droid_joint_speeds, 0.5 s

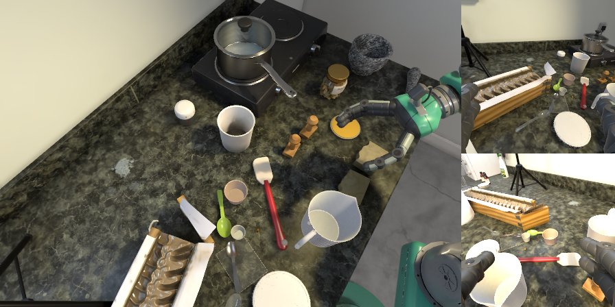R joints 65 -3 1 33 59 28 -31, 423 -318 247, 70 56 -44, 60 -80 -7, 96, tips 0 -58 146, 12 54 147, -12 54 147. L joints 57 -8 4 37 65 26 -27, 421 205 288, 74 -58 -34, -60 -80 4, 126, tips 0 75 145, 12 -74 147, -12 -74 147. Camera 543 45 738, 19 -43 -88, -92 -38 -2

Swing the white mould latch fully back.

[-0.76, 0.06, -0.25, -0.09, 0.37, -0.10, 0.82, 0.51, 0.000, 0.025, 0.000, 0.000, -0.035, 0.000, 0.000, -0.035, 0.000, 0.00, 0.00, 0.00, 0.00, 0.00, 0.00, 0.00, 0.00, 0.000, 0.000, 0.000, 0.000, 0.000, 0.000, 0.000, 0.000, 0.000]
